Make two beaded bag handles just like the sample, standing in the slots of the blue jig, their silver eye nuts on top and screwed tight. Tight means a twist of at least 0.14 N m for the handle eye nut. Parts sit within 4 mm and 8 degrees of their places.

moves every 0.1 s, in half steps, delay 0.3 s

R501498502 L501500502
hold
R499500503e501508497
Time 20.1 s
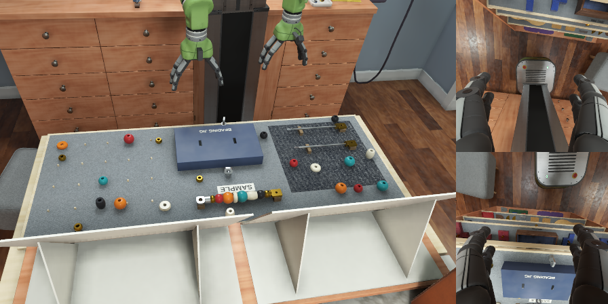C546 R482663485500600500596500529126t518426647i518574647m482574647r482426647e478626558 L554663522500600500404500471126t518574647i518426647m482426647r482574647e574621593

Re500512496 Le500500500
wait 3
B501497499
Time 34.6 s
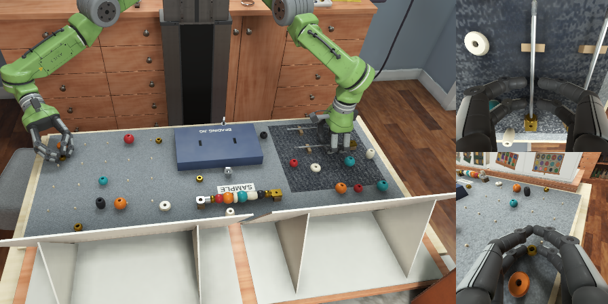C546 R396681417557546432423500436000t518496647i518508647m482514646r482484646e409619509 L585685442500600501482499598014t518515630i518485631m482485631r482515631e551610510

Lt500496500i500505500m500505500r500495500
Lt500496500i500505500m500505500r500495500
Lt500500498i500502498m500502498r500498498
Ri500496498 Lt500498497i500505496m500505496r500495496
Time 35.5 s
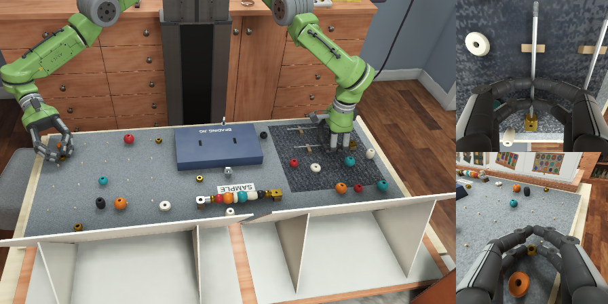C546 R396681417557546432423500436000t518495646i518508646m482514646r482484646e409619509 L585685442500600501482499598000t518508630i518493630m482492630r482508631e551610510

Li500508495m500508495r500491495
Rt500502498
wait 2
Rt500503499 L498484501
L498460501
L483442498498500508500e498484504
L460442498496500521500e500488504
L440452496494500529500
L427464494495500535500
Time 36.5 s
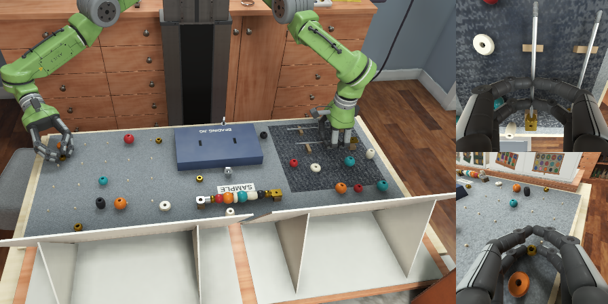C546 R396681417557546432423500436000t518495646i518508646m482514646r482484646e409619509 L583678442498600500482500598000t518508630i518493630m482492630r482508631e550608511

Ri500497499 L422472492495500540500e500492500
Rt500502499 L420474493494500541500e501500502
L420474493494500541500e499502503
L422472492494500541500e499502503
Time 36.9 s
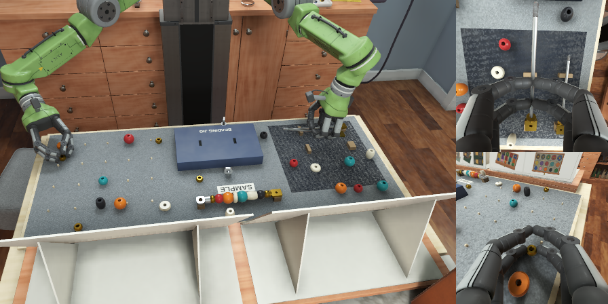C546 R396681417557546432423500436000t518495646i518508646m482514646r482484646e409619509 L568670440475597496482500598000t518508630i518493630m482492630r482508631e550606512

L423476494494500541500e499504503
L423476494492500542500e498506504
L421476495492500542500e496512505
L420476493494500541500e493514504
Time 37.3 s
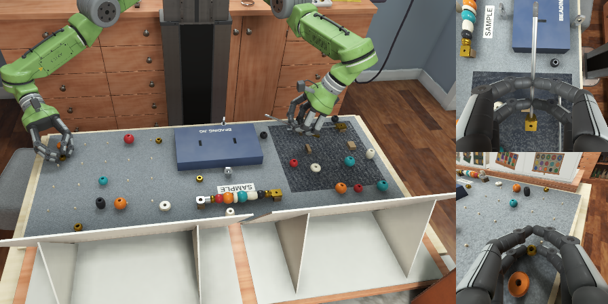C546 R396681417557546432423500436000t518495646i518508646m482514646r482484646e409619509 L551664439449586491482500598000t518508630i518493630m482492630r482508631e549607514

L422476492494500541500e492510502
L423476494494500541500e492510502
L423478494493500539500
L423478494494500541500
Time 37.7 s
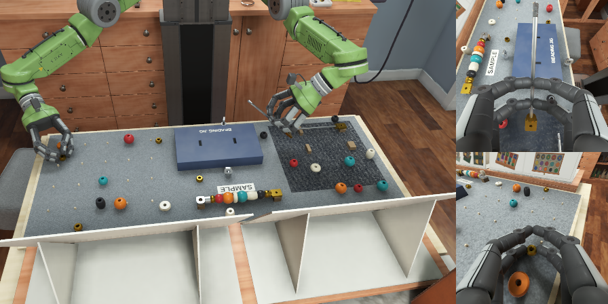C546 R396681417557546432423500436000t518495646i518508646m482514646r482484646e409619509 L534659437427567487482500598000t518508630i518493630m482492630r482508631e547609515

L423478494494500541500
Rt500503499 L424480493491500540500
L425480495491500540500
L425480495494498541500
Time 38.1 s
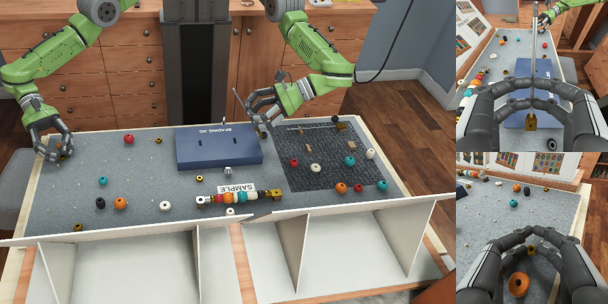C546 R395681417557546432423500436000t518495646i518508646m482514646r482484646e409619509 L517654435411543485483499598000t518508630i518493630m482492630r482508631e545612515

L423484494494498538500
L425490495493500536500t500497499r500491494
L434504494494500529500
L446522494497500518500
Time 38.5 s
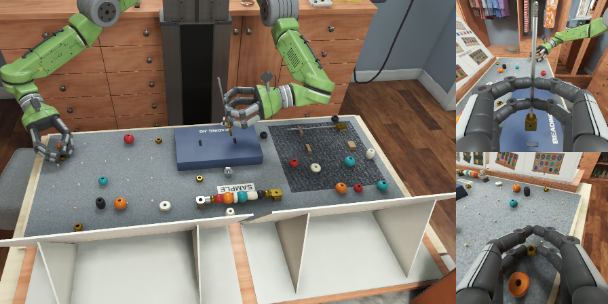C546 R395681417557546432423500436000t518495646i518508646m482514646r482484646e409619509 L500649434403516483482499598000t518508630i518492630m482492630r482508631e541616515

L466524497498498508500
L486512499
Le499514503
Re500500500 L501498502500500500500e499512503
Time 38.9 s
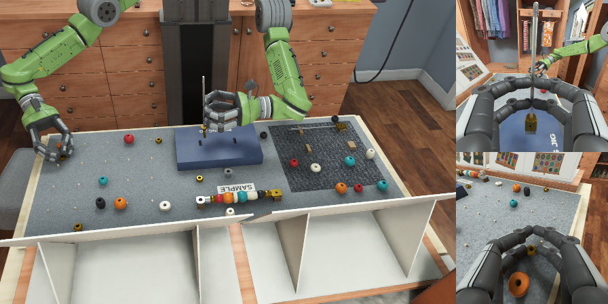C546 R395681417557546432423500436000t518495646i518508646m482514646r482483646e409619509 L489652432401501483483500599000t518508630i518493630m482492630r482508631e538620513

hold
hold
hold
L499500503
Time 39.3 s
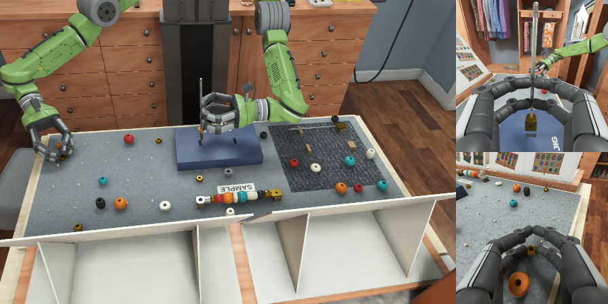C546 R395681417557546432423500436000t518495646i518508646m482514646r482483646e409619509 L488652432402501483483500598000t518508630i518493630m482492630r482508631e537622513

L499502503
L498510501499500503500
L498516501499500505500
L498518501
L499518503
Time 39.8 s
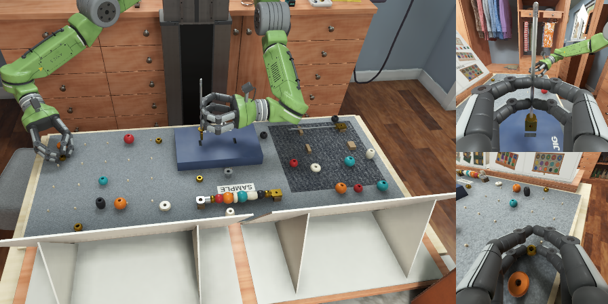C546 R395681417557546432423500436000t518495646i518508646m482514646r482483647e409619509 L488653432402500482482500598000t518508630i518493630m482492630r482508631e537622513

L499516503
L499516503
hold
L501502502
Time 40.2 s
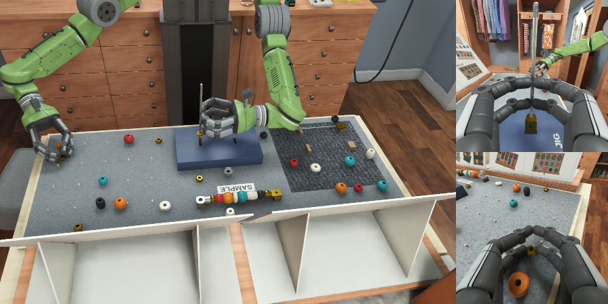C546 R395681417557546432423500436000t518495646i518508646m482514646r482483647e409619509 L488657432402498483483500598000t518508630i518493630m482492630r482508631e538623511

hold
hold
Rt500502498 L500508500
L500516500
Rt500502499 L499518503
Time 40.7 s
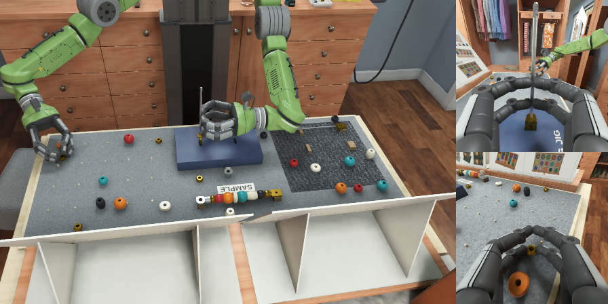C546 R395681417557546432423500436000t518495646i518508646m482514646r482483647e409619509 L488658432402498482482500598000t518508630i518493631m482492630r482508631e538624511

L499516503
L499512503
hold
hold
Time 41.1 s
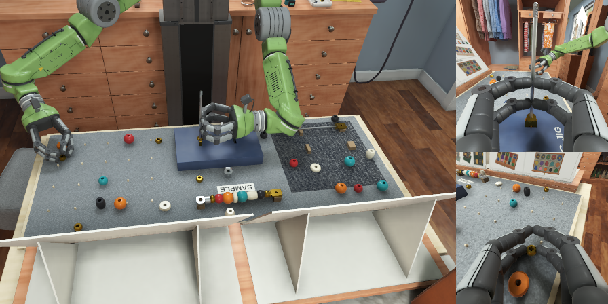C546 R395681417557546432423500436000t518495646i518508646m482514646r482483647e409619509 L488662432402498483483500598000t518508630i518493631m482492630r482508631e538624509

hold
R502476503e509502508 Lt500499500i500504498m500505498r500495497e499510503
R509448504503498501500e518496515 Lt500499500i500501500m500501500r500499500
R536432507500490500500 Lt500501500i500499500m500499500r500501500
R564432511500480500500 L505498504t500502500i500498500m500498500r500502500
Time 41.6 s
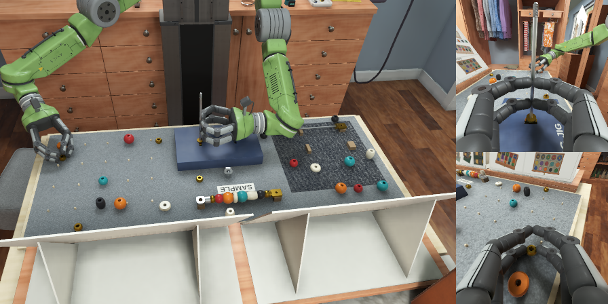C546 R396681417557546432424500436000t518495646i518508646m482514646r482484646e410619510 L488663432402498482482500598000t518508630i518492631m482492630r482508631e538625509

R585436515500474500500 L519498505t500503500i500497500m500497500r500503500
R594438515500470500500 L535496508t500504500i500496500m500496500r500503500
R599442514499468498500 L543496510500502500500t500508500i500491500m500491500r500508500
R599442514499468498500 L545496511t500509501i500490500m500491500r500509500
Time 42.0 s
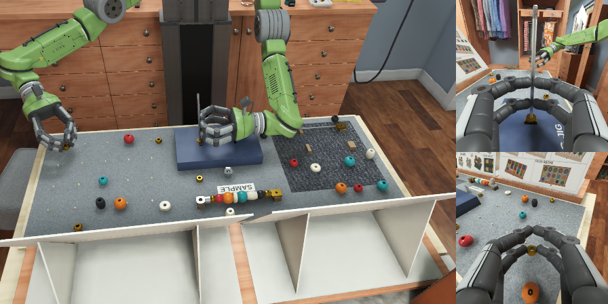C546 R404667419562547438429500429000t518495646i518508646m482514647r482484646e416615513 L488663432402498482482500598002t518510631i518491631m482491631r482509631e538625510

R597442515501468497500t500503499 L545496511t500506500
R597440515501468497500 L540498509m500496500
R597440515499470498500 L523498508
R597442515499470498500
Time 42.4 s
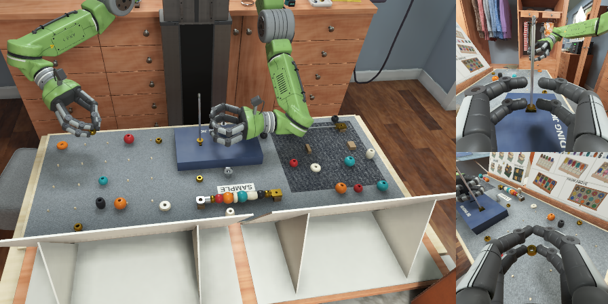C546 R425655422574548453446500416000t518495646i518508646m482514647r482484646e421610515 L497662434401498483483500599020t518518631i518482631m482483631r482517631e542625510

R597442515501468497500 L501498502
R597442515501468497500
R597444515499470498500
R597444515500470500500
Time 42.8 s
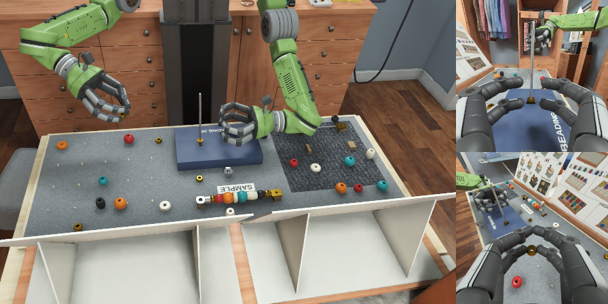C546 R446643425583548470465500406000t518495646i518508646m482514647r482484646e425610514 L501662435401498483483500599024t518520631i518480631m482480631r482520631e544625509

R597448515500472500500
R597454515501474497500
R598468517501478497500 L499498503
R592482516500484500500
